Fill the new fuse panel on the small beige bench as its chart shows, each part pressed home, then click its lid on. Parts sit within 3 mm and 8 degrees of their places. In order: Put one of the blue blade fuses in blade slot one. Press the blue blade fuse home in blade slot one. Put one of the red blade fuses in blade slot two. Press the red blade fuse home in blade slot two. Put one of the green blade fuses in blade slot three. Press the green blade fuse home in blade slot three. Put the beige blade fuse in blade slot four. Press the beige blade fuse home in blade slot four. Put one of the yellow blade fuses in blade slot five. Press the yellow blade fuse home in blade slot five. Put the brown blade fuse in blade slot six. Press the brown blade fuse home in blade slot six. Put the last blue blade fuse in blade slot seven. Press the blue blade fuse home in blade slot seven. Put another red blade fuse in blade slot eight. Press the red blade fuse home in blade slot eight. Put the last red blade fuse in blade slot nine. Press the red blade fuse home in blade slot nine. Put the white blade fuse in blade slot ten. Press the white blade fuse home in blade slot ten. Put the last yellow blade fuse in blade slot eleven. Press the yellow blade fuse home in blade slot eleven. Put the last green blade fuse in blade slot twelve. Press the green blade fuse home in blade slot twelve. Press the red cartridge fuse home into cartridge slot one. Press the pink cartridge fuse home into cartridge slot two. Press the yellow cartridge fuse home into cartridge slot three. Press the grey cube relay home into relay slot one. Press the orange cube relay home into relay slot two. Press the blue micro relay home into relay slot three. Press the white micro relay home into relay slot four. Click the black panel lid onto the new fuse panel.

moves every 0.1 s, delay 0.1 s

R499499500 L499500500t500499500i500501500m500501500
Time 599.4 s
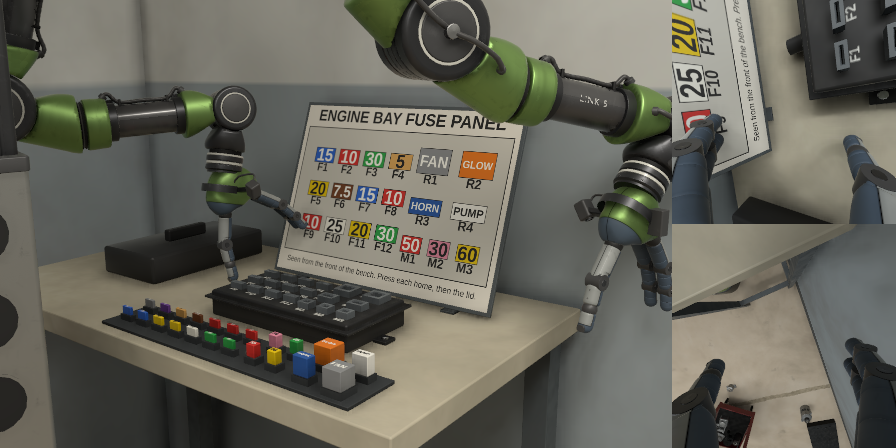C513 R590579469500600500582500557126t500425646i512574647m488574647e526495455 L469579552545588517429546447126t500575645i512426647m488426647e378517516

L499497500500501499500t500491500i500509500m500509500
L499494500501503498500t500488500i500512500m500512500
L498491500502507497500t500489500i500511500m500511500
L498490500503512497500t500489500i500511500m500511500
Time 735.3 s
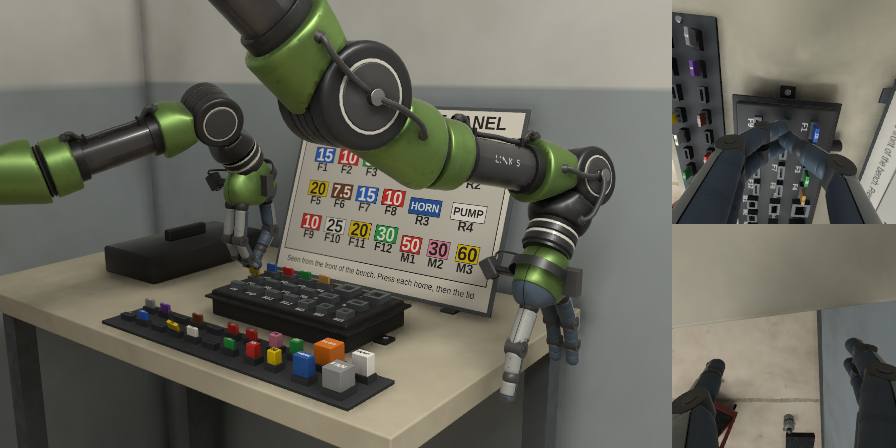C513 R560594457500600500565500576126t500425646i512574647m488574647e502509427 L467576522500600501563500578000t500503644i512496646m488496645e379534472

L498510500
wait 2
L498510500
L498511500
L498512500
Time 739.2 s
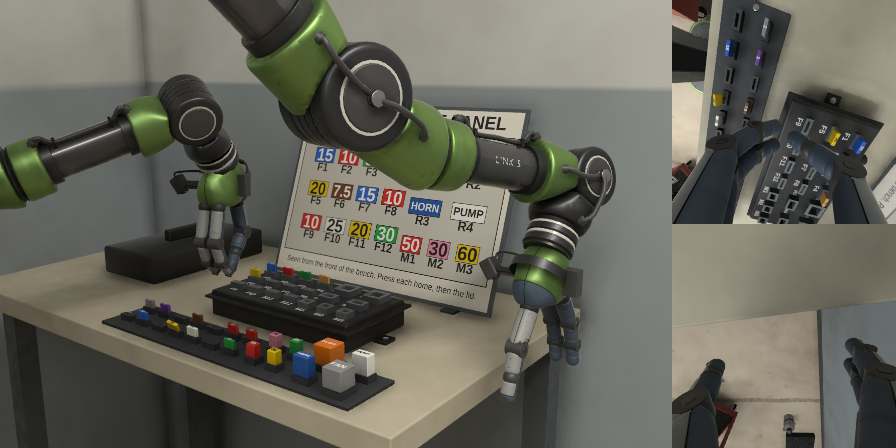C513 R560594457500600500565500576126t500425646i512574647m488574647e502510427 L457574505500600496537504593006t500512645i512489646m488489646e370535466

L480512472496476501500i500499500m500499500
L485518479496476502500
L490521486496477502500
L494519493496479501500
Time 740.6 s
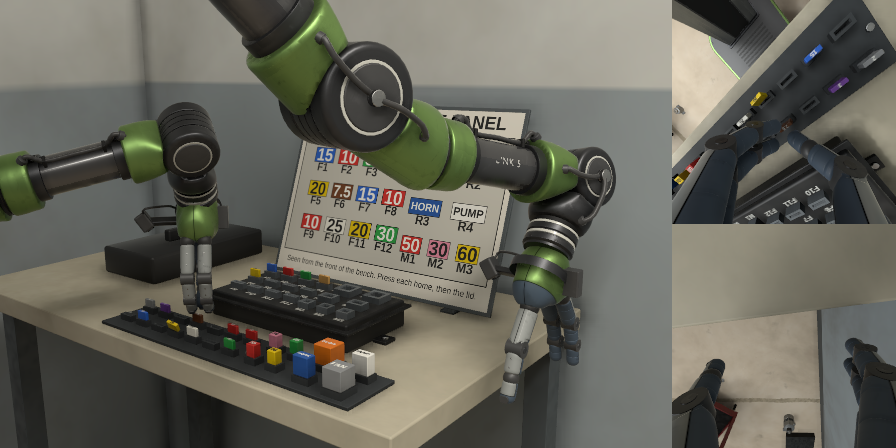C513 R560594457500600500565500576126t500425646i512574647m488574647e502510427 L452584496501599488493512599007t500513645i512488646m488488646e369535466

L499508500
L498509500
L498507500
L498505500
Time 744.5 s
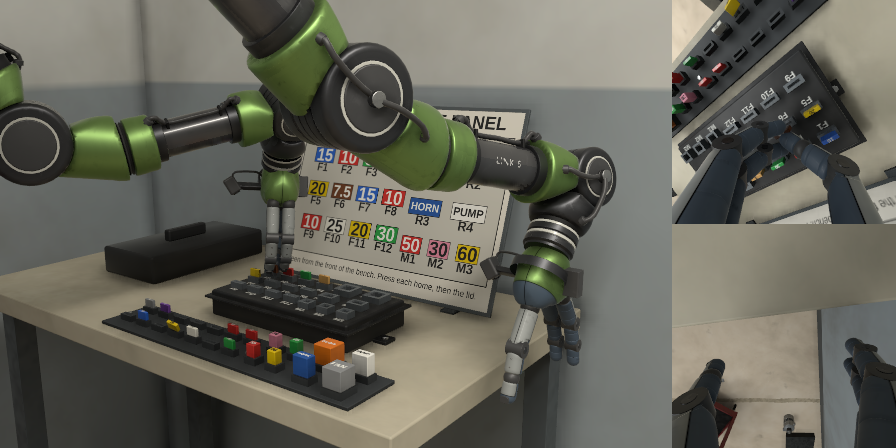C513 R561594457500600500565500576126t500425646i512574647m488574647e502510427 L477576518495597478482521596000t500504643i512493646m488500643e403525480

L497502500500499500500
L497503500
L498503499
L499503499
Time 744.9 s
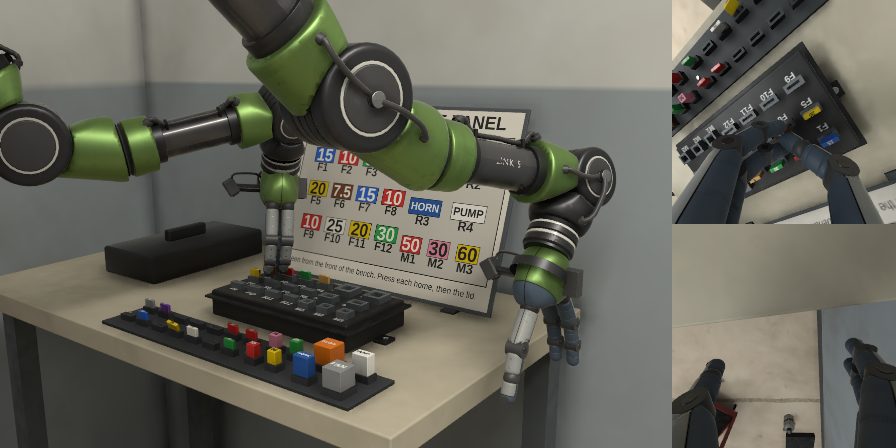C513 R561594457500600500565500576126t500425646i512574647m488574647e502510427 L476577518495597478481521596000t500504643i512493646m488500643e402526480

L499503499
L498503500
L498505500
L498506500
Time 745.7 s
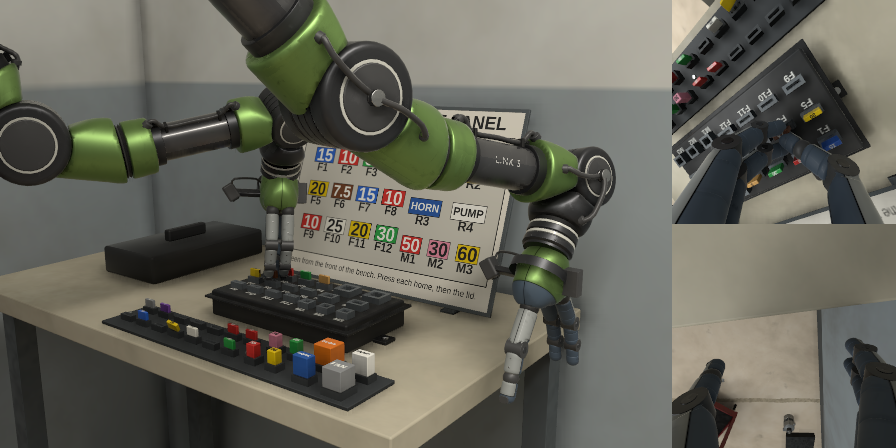C513 R560594457500600500565500576126t500425646i512574647m488574647e502510427 L476579517495597478481521596000t500503642i512493646m488500643e402525480

L497509499
hold
L497509499
L497509499t500479487i500522489
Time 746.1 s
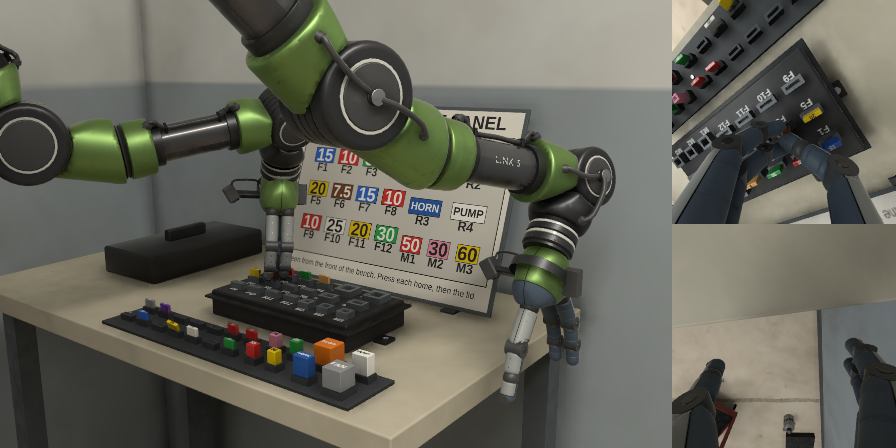C513 R560594457500600500565500576126t500425646i512574647m488574647e502510427 L476580518495597478481521596000t500503642i512493646m488500643e402525480

hold
L497509499
L498508499
L498504499
L498500499
L498499499
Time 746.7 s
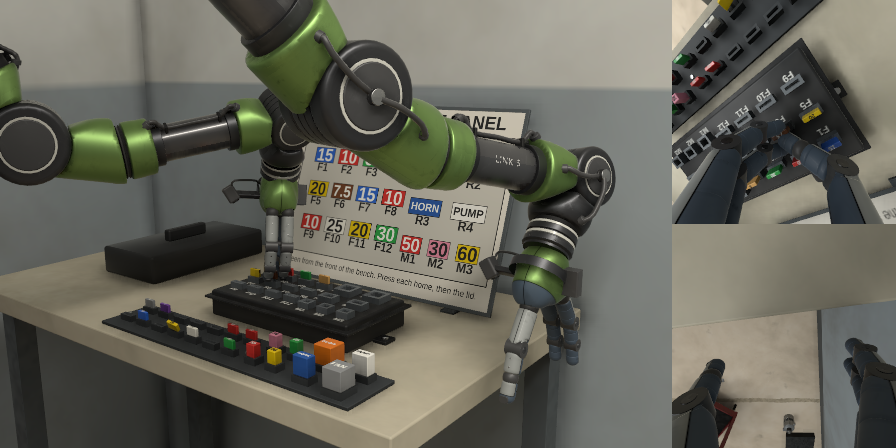C513 R560594457500600500565500576126t500425646i512574647m488574647e502510427 L476580518495597478481521596000t500502642i512493646m488500643e403525480

hold
hold
hold
L499500499t500490494i500512494m500507496
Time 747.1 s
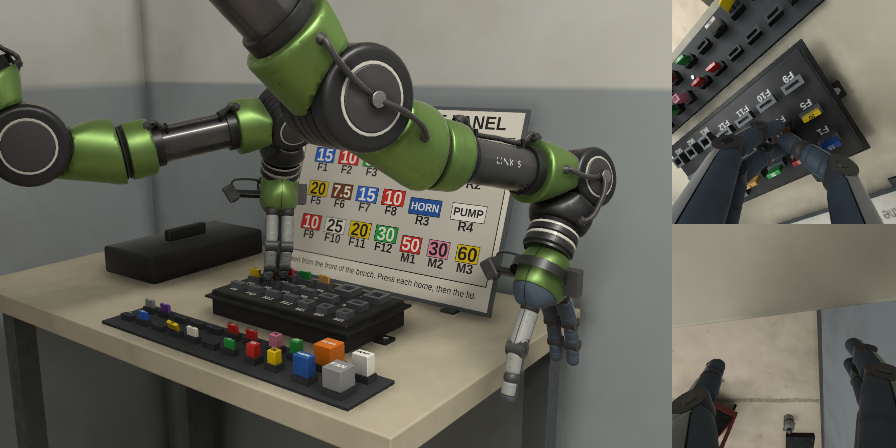C513 R561594457500600500565500576126t500425646i512574647m488574647e502510427 L476579518495597478481521596000t500502642i512493646m488500643e402526480

Lt500499500i500501500m500501500
Lt500501500i500499500m500499500
Lt500502500i500497500m500498500
Lt500503499i500496499m500497499
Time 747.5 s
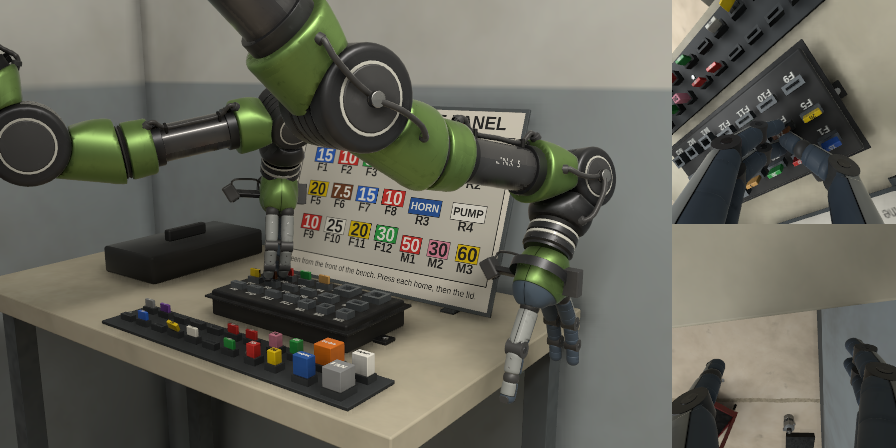C513 R561594457500600500565500576126t500425646i512574647m488574647e502510427 L476579517495597478481521596000t500504642i512491647m488498644e402526480

Lt500503500m500497500
Lt500501500i500497500
Li500498500
L498498500t500501500m500498500
L498495500m500498500
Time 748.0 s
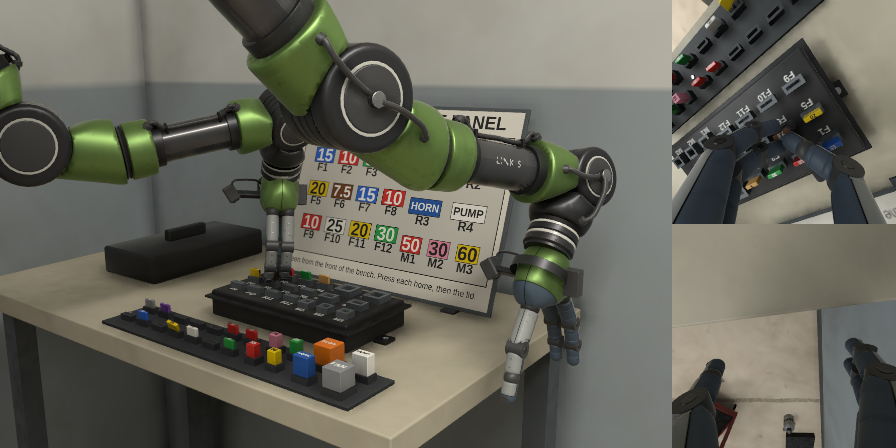C513 R561594457500600500565500576126t500425646i512574647m488574647e502510427 L476579517495597478481521596000t500507642i512487646m488495644e402526480

L498492500500503499500
L499490500502508499500
L499491499503514498500
L498493498504518497500t500502501m500497501
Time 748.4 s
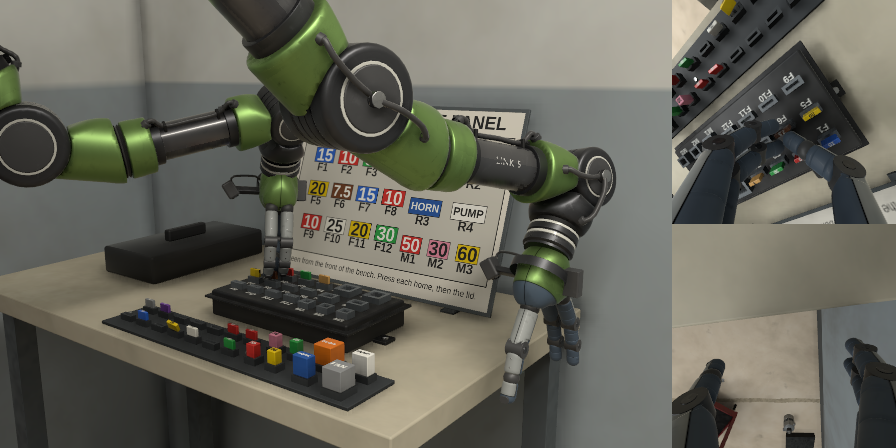C513 R561594457500600500565500576126t500425646i512574647m488574647e502510427 L476578518495598479484520597000t500508642i512486646m488494644e402526480

L497495498504521496500t500504502m500495502
L497496498505522496500t500505503m500494502
L497497498505523496500t500505502
L497497498505523496500t500503502m500497501
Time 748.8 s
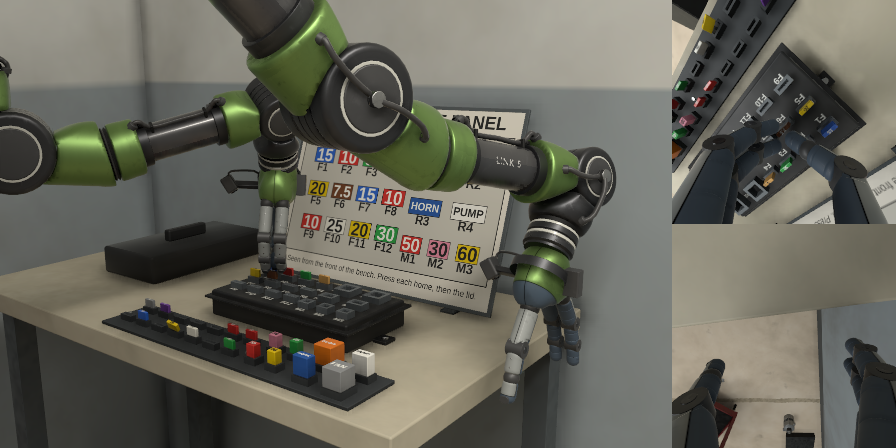C513 R561594457500600500565500576126t500425646i512574647m488574647e502510427 L476576517494599486510515598007t500511644i512486646m488489646e396529477

L497498498505524495500t500502501
L497497498505524495500
L497497498506523495500t500501500
L497497498505522496500
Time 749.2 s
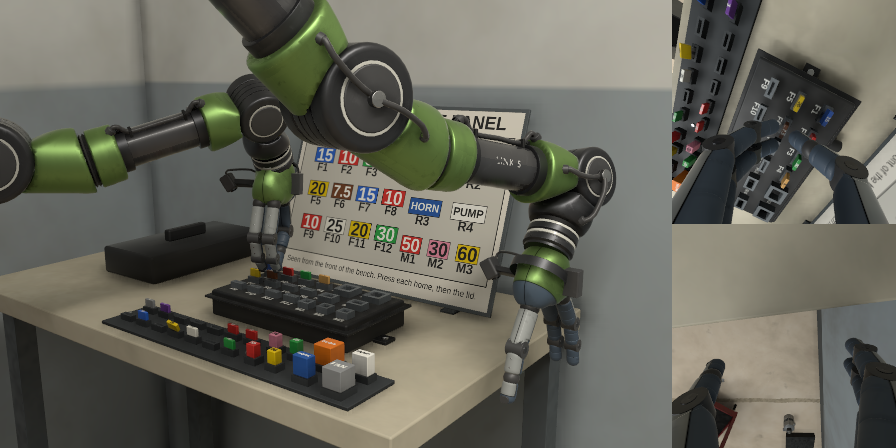C513 R561594457500600500565500576126t500425646i512574647m488574647e502510427 L475575517495600492534509594010t500514645i512486646m488487646e391531475

L497497499505521496500
L497498499504519497500
L497497499503515497500
L497499499502509498500
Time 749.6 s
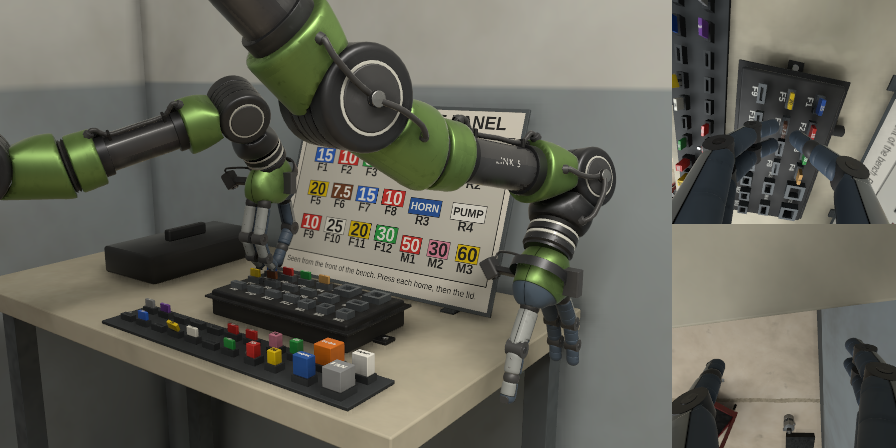C513 R561594457500600500565500576126t500425646i512574647m488574647e502510427 L475574516499600499558502581011t500515645i512486646m488487646e385533472

hold
L499499500
L499499500
hold
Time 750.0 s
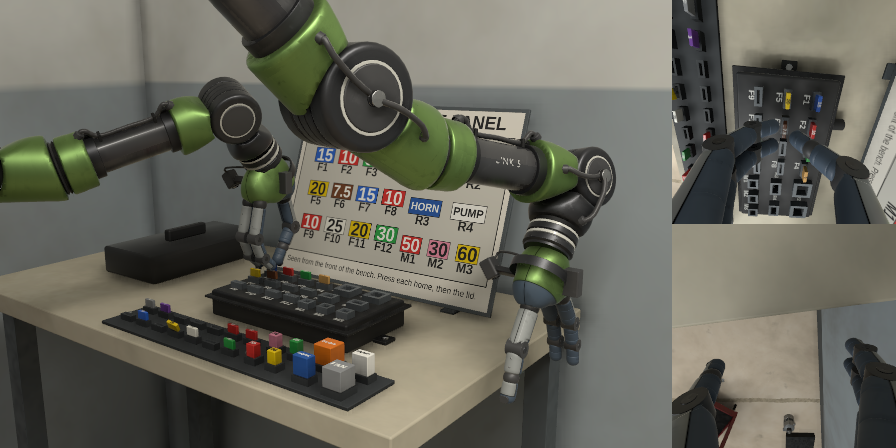C513 R561594457500600500565500576126t500425646i512574647m488574647e502510427 L475574516500600500563500578011t500515645i512486646m488487646e384533472

hold
L498500499t500496500i500505500m500504500
L498501499
L498503499t500496500m500504500
L498504500t500495500i500505500m500504500
L498504500i500505500m500504500
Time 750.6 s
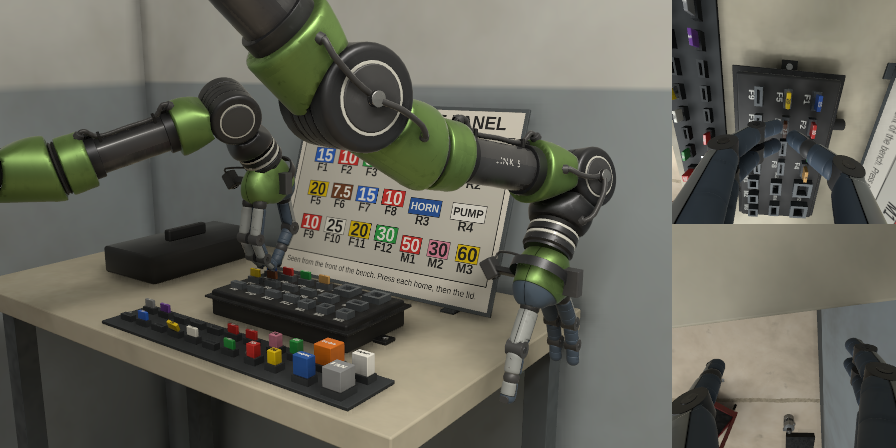C513 R561594457500600500565500576126t500425646i512574647m488574647e502510427 L475574516500600500563500578003t500511645i512491646m488491646e383533472

L498504500t500495500i500505500m500504500
L498504500t500497499i500502499m500502499
L498504500t500489495i500508496m500508496
L498504500t500484491i500513494m500513494
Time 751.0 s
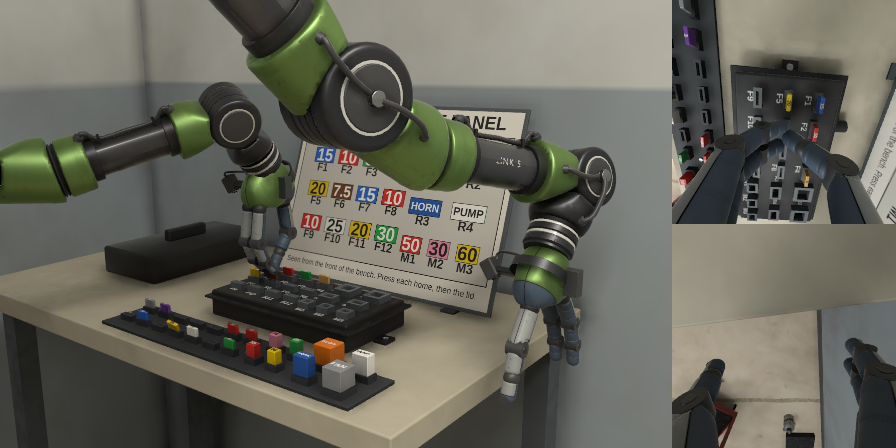C513 R561594457500600500565500576126t500425646i512574647m488574647e502510427 L475576516500600500563500578000t500506645i512495647m488494646e383533472

L498505500t500487494i500510496m500510496
L498506500t500489494i500510496m500510496
L498508500t500488494i500510495
Lt500487493i500511495m500511496
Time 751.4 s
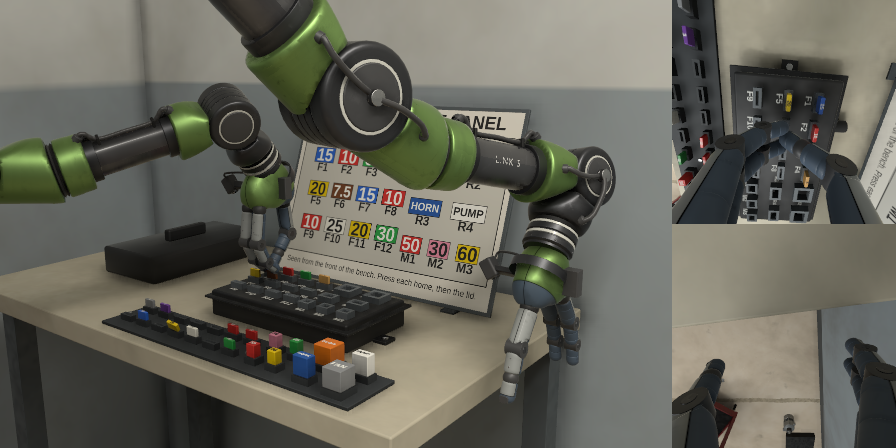C513 R560594457500600500565500576126t500425646i512574647m488574647e502510427 L475576516501600501563499578000t500504644i512496645m488496645e383533472

L498509499m500511495
Lt500485492i500512494m500512495
L497509499
Lt500484491i500513494m500513494
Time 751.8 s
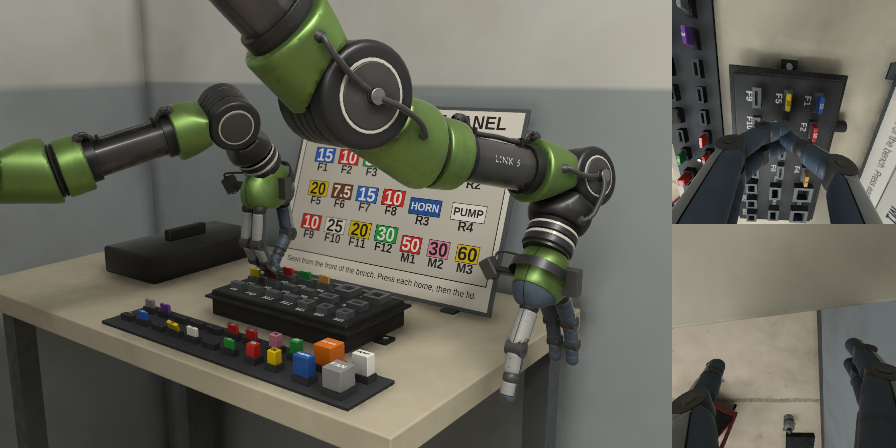C513 R560594457500600500565500576126t500425646i512574647m488574647e503509427 L475576516501600501563499578000t500504644i512497645m488497645e383533472

hold
Lt500482490i500514493m500514494
hold
Lt500481489i500516493m500515493
L497510499
L497511499t500479488i500517492m500516492
L497512499
L497513499t500478486i500517490m500517491
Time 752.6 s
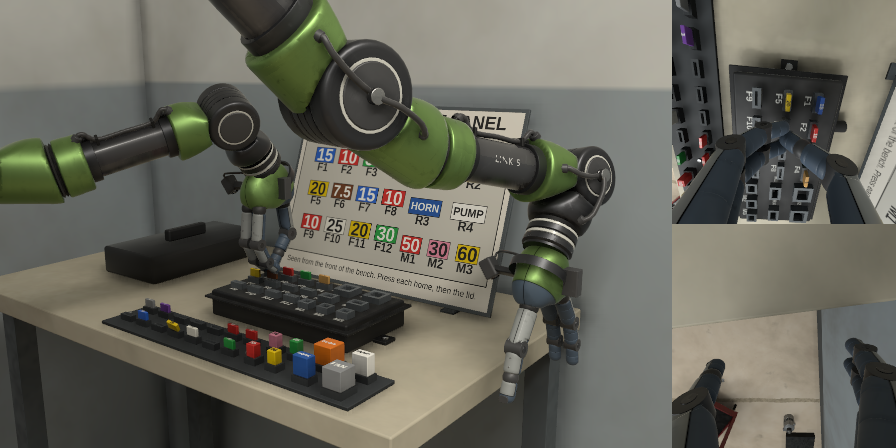C513 R560594457500600500565500576126t500425646i512574647m488574647e503509427 L475576516501600501563499578000t500504644i512497645m488497645e383533472

L497514499
L496515498
L496516498
hold
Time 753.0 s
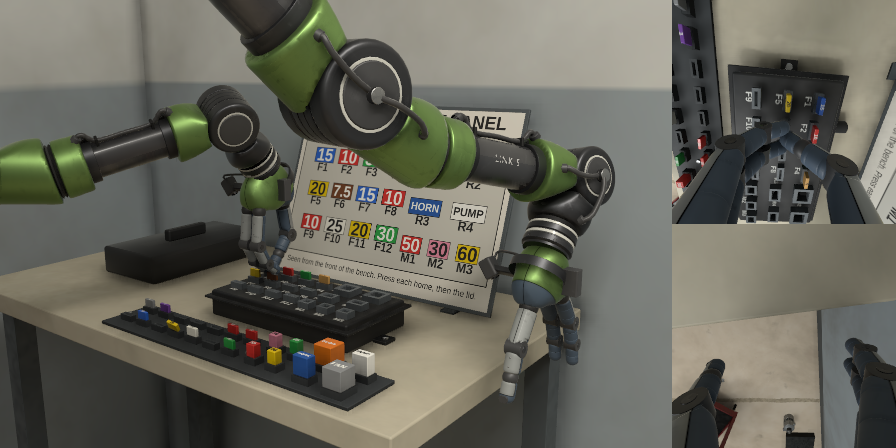C513 R560594457500600500565500576126t500425646i512574647m488574647e503509427 L475577516501600501563498578000t500504643i512497645m488497645e383533472

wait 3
L497509499
L497505499
L498501499
L498498499
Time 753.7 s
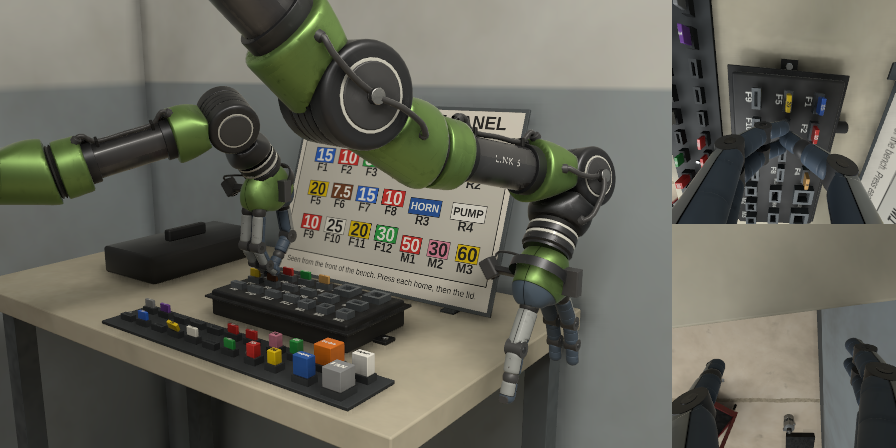C513 R560594457500600500565500576126t500425646i512574647m488574647e503509427 L475577516501600501563499578000t500504643i512497645m488497645e383533472

L499494500
L499491500t500479487i500517491
L499489500t500486492i500511495m500511495
L499489500t500500499i500499499m500499499
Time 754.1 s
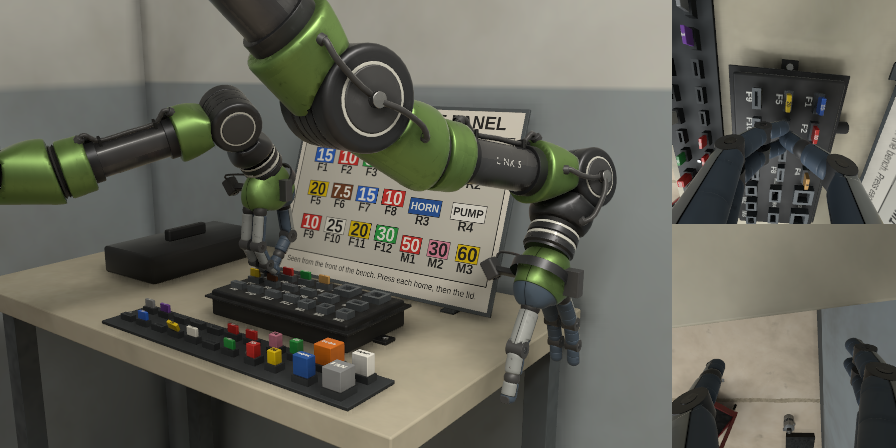C513 R561594457500600500565500576126t500425646i512574647m488574647e502510427 L475576516500600500563500578000t500502643i512498645m488498645e383533472

Lt500512503i500489502m500489502
Lt500512503i500489502m500489502
hold
hold
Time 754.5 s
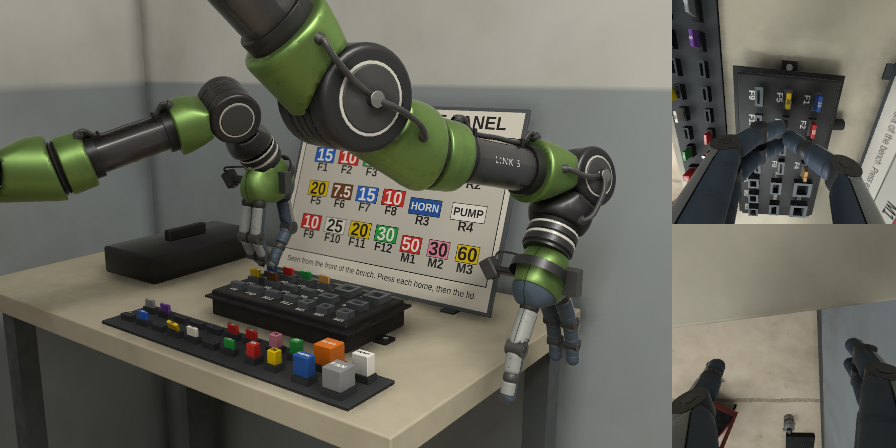C513 R560594457500600500565500576126t500425646i512574647m488574647e502510427 L475574516500600500563500578005t500512645i512489646m488489646e384533472

hold
hold
hold
L492499497
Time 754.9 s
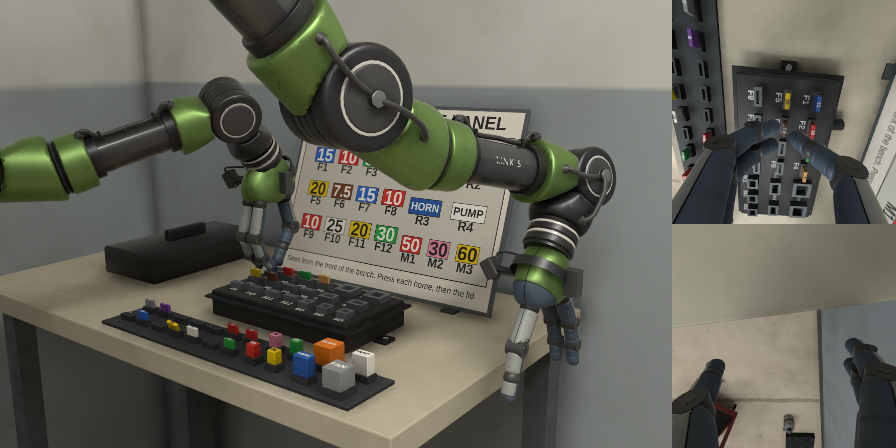C513 R561594457500600500565500576126t500425646i512574647m488574647e502510427 L475574516500600500563500578010t500514645i512487647m488487647e384533472

L484499494500499500500
L471500489499494500500
L460500486498489500500t500499500i500501500m500501500
L451500483497483501500t500496499i500503499m500503499
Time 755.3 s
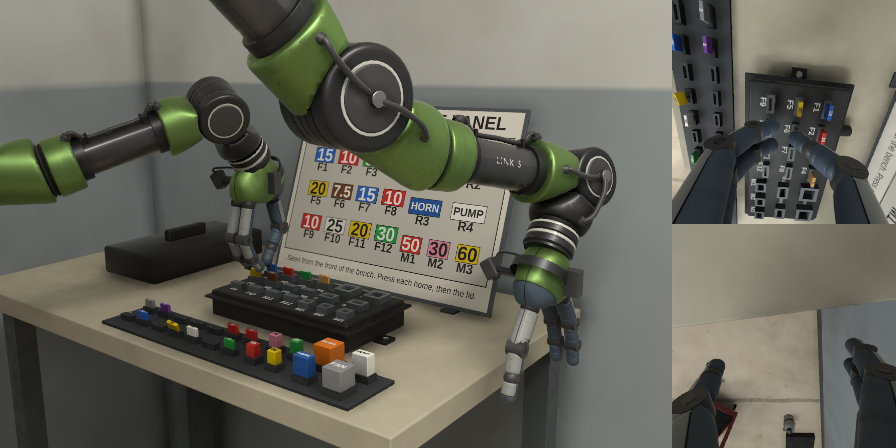C513 R561594457500600500565500576126t500425646i512574647m488574647e502510427 L467574513500600500558500581010t500514645i512487647m488487647e377534469

L447499481497480501500t500499500i500501500m500501500
L446499481496478501500t500497499i500503499m500503499
L446499481496477502500t500501500i500500501m500500501
L446501481496476502500
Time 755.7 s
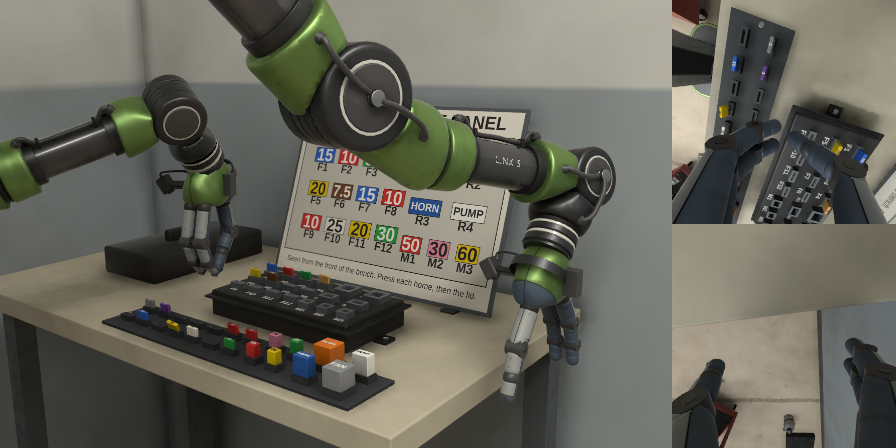C513 R560594457500600500565500576126t500425646i512574647m488574647e502510427 L450574507500600495537504593006t500512645i512489646m488489646e364536464

L448504481496476502500i500499500m500499500
L454511483496476502500
L463518487496477501500
L476523492497479501500
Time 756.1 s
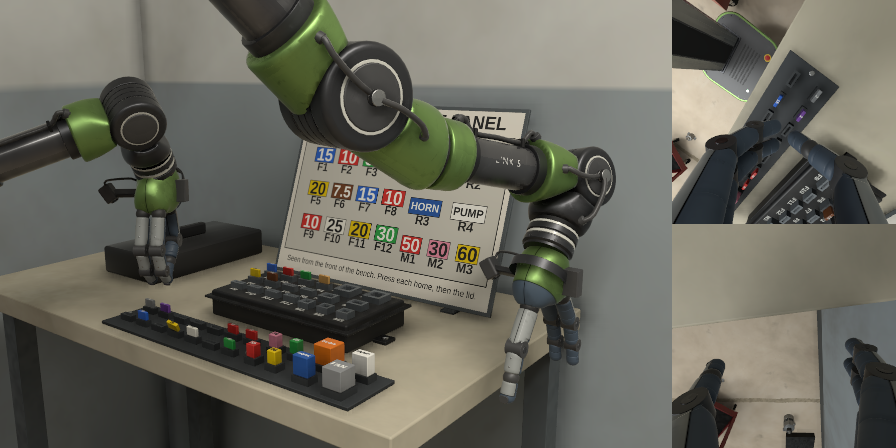C513 R560594457500600500565500576126t500425646i512574647m488574647e502510427 L434577501501600491510509599008t500513645i512488646m488488646e352535460

L486523496497482501500
L494517498498488501500
L498511499
L499506499
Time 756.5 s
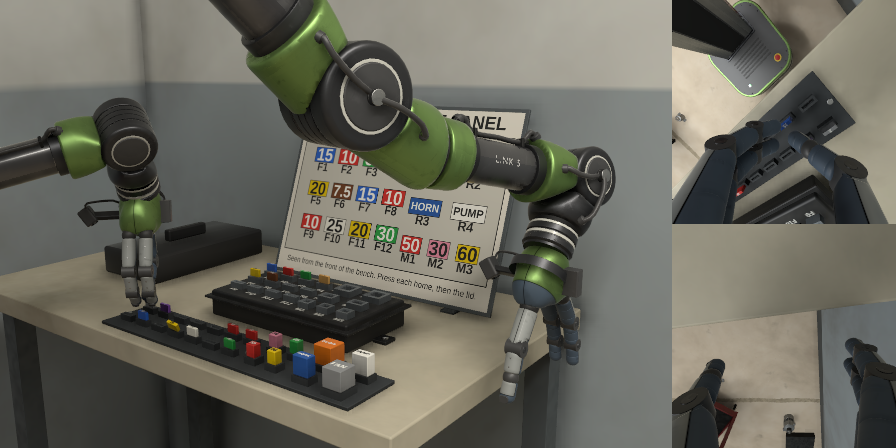C513 R561594457500600500565500576126t500425646i512574647m488574647e502510427 L431583500501599488494512599008t500513645i512488646m488488646e350535460

hold
hold
L499500500500500500500
hold
hold
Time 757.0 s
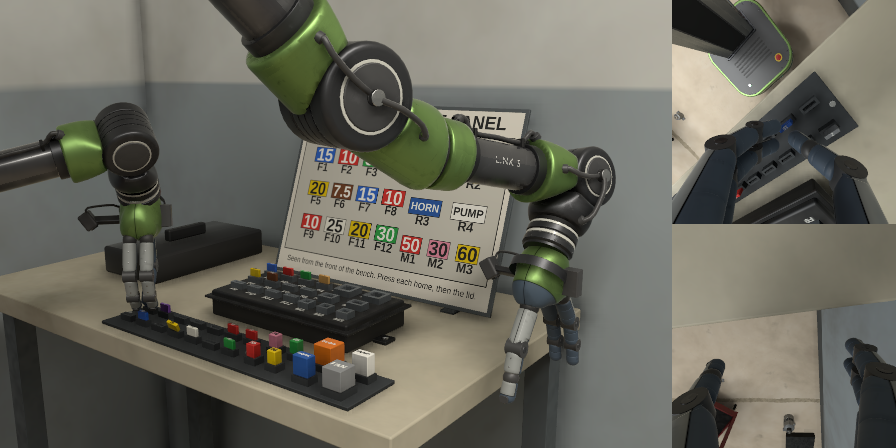C513 R560594457500600500565500576126t500425646i512574647m488574647e502510427 L431584500501599488493512599008t500513645i512488646m488488646e350535460

L499499500
hold
L499502499
L499506499
L499508500
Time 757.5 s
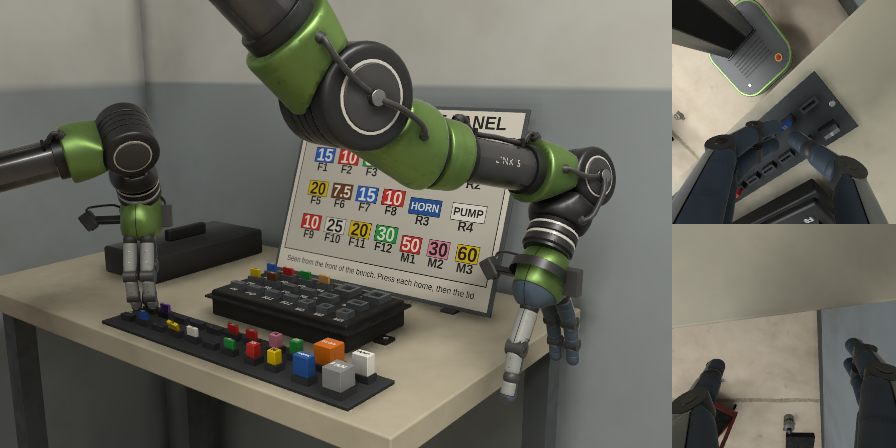C513 R560594457500600500565500576126t500425646i512574647m488574647e502510427 L431584500501599488493512599008t500513645i512488646m488488646e351535460

L499509500
L499507500
L499505500
L499503500
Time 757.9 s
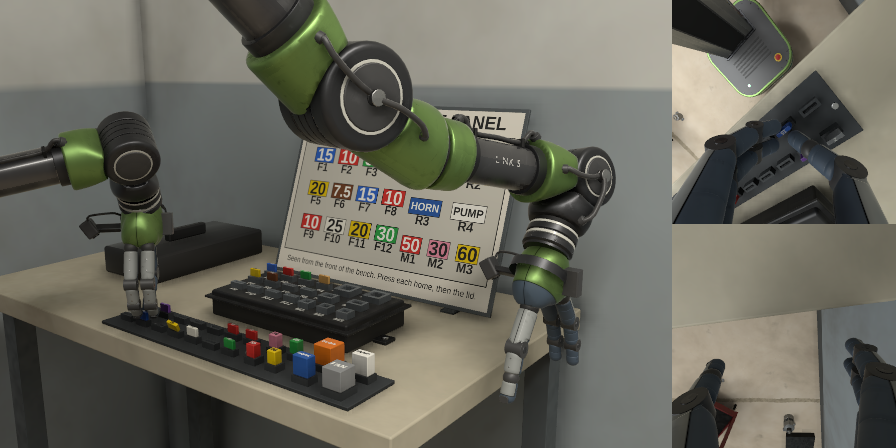C513 R560594457500600500565500576126t500425646i512574647m488574647e502510427 L431587500501599488493512599008t500513645i512488646m488488646e351535460

hold
hold
Lt500497500i500503500m500503500
Lt500496500i500504500m500504500
Li500504500m500504500
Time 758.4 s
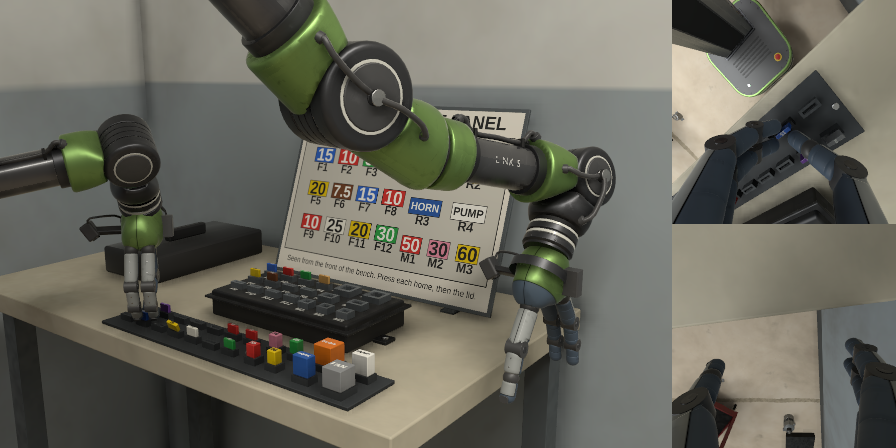C513 R560594457500600500565500576126t500425646i512574647m488574647e502510427 L431588500501599488493512599006t500512645i512489646m488489646e350535460

Lt500496500i500504500m500504500
Lt500496500i500505500m500504500
Lt500500499i500501500m500499500
Lt500498498i500503498m500501499
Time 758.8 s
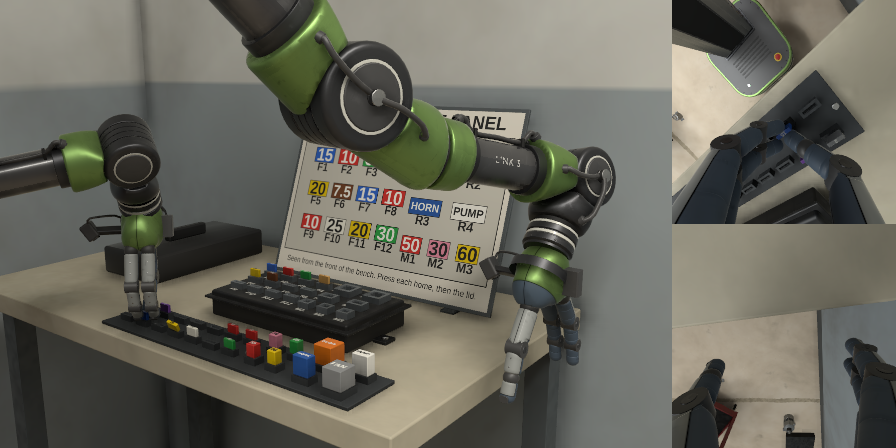C513 R560594457500600500565500576126t500425646i512574647m488574647e502510427 L431588500501599488493512599000t500508645i512492647m488494646e350535460

Lt500495497i500505497m500503498
Lt500494497m500504498
Lt500495498
hold
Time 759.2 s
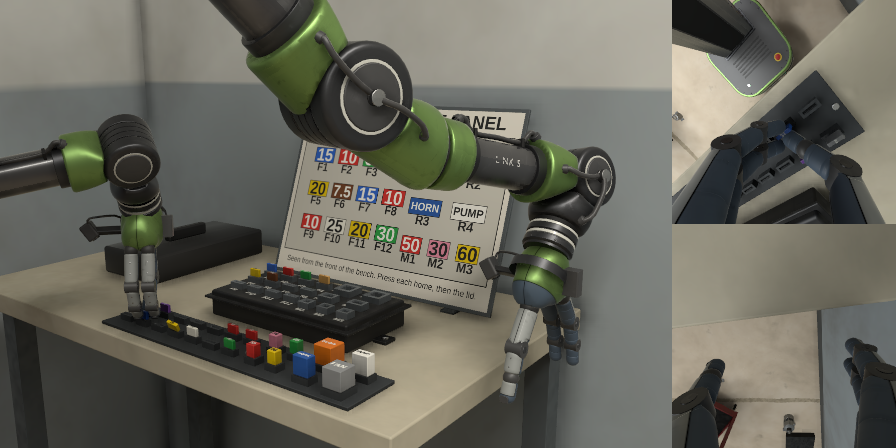C513 R560594457500600500565500576126t500425646i512574647m488574647e502510427 L431588500501599488493512599000t500507644i512493646m488495645e350535460

L499494499t500490495i500510495m500506497
L499484499t500481489i500517491m500513493
L503472500t500477486i500521489m500516491
L509462502i500521489m500515492
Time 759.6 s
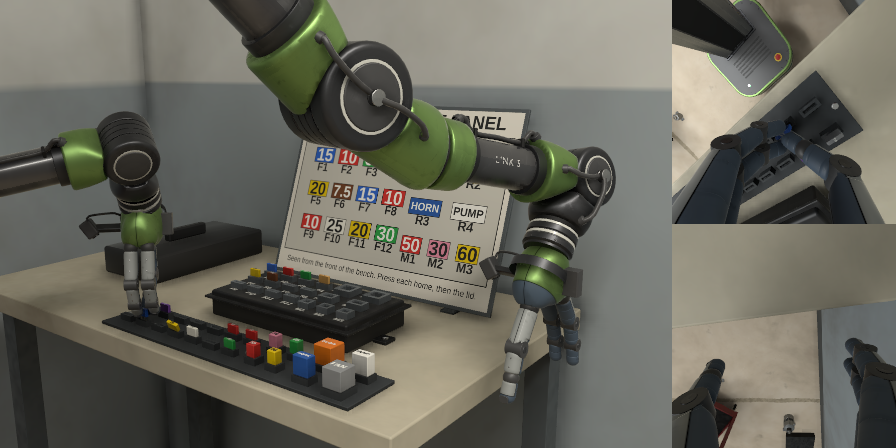C513 R560594457500600500565500576126t500425646i512574647m488574647e502510427 L431585500501599488493512599000t500505642i512493646m488499643e351535460

L522462505499499501500t500480488i500522488
L538472509t500481489
L551484512497498502500
L560493513497497503500
